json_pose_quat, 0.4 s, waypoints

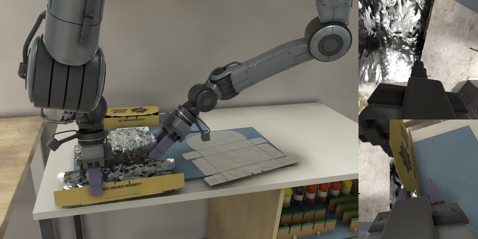R 330 -5 942, 23 67 -70, 91 -41 -9, 44. L 306 188 906, -21 9 -97, -89 39 23, 0. Base. Camera -331 463 1387, 70 -60 -39, -64 -77 2
{"right": {"position": [0.330, -0.005, 0.942], "rotation": [0.245, -0.784, -0.486, -0.297], "gripper": 0.044}, "left": {"position": [0.306, 0.188, 0.906], "rotation": [0.065, 0.542, -0.832, -0.098], "gripper": 0.000}, "base": [0.000, 0.000, 0.000]}

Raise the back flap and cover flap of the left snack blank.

{"right": {"position": [0.327, -0.004, 0.941], "rotation": [0.247, -0.785, -0.486, -0.295], "gripper": 0.086}, "left": {"position": [0.304, 0.189, 0.906], "rotation": [0.080, 0.536, -0.831, -0.123]}}
